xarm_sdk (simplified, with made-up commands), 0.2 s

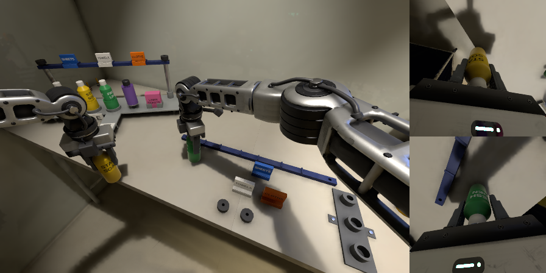R 535 39 75, 0 0 -100, -93 -37 0, 52. L 440 305 91, 0 0 -100, 37 -93 0, 46. Base. Head 0 42. Camera 124 0 485, 74 0 -67, 0 -100 0
right.set_servo_cartesian([535.1, 39.5, 75.2, -179.9, -0.2, -68.4])
right.set_gripper_position(405)
left.set_servo_cartesian([439.7, 304.5, 90.9, -179.8, -0.1, 21.7])
left.set_gripper_position(354)
base.move(0.0, 0.0, 0.0)
head.move(-0.1, 42.0)

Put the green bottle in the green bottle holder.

right.set_servo_cartesian([535.7, 39.5, 75.2, -179.9, -0.2, -68.4])
right.set_gripper_position(390)
left.set_servo_cartesian([439.7, 304.5, 91.6, -179.8, -0.1, 21.7])
left.set_gripper_position(328)
